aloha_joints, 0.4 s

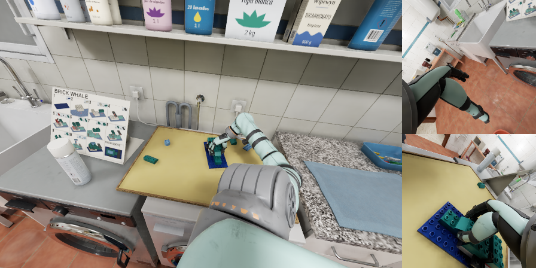R joints -27 46 52 86 125 -108 -36, 179 -619 901, 0 4 -100, 87 49 2, 27, tips 13 18 104, 20 57 106, 6 58 105. L joints 76 55 -53 106 90 -105 96, 541 148 1095, 0 0 -100, -100 0 0, 81, tips 13 10 103, 18 -89 104, 3 -90 105. Torso joints 290. Base. Head -66 36. Camera 69 -82 1432, 28 -74 -61, -91 -41 7
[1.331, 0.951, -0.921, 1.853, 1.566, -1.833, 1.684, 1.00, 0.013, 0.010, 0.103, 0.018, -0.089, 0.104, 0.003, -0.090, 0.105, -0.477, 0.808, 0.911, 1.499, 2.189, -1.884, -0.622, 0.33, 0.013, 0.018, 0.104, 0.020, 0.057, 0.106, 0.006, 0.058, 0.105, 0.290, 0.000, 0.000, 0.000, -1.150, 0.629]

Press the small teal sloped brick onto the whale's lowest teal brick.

[1.331, 0.949, -0.922, 1.850, 1.565, -1.832, 1.682, 1.00, 0.013, 0.010, 0.103, 0.018, -0.089, 0.104, 0.003, -0.090, 0.105, -0.470, 0.805, 0.904, 1.503, 2.178, -1.877, -0.621, 0.15, 0.014, 0.033, 0.101, 0.019, 0.050, 0.104, 0.005, 0.051, 0.103, 0.290, 0.000, 0.000, 0.000, -1.150, 0.629]
